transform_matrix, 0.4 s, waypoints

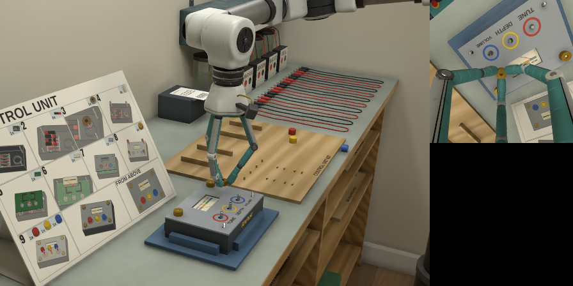R 462 165 95, -1 0 -100, 89 46 -1, 12, tips 0 -13 199, 12 6 199, -10 6 199. Base. Camera 45 1179 616, 37 -85 -37, -91 -41 5
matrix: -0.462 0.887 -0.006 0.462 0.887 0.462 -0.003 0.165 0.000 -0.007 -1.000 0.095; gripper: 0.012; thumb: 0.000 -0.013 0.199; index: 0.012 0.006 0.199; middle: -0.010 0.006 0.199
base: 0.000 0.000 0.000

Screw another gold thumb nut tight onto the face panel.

matrix: -0.896 0.443 0.000 0.417 0.443 0.896 0.007 0.270 0.003 0.006 -1.000 0.090; gripper: 0.000; thumb: 0.000 -0.002 0.196; index: -0.002 -0.001 0.193; middle: 0.000 -0.004 0.194
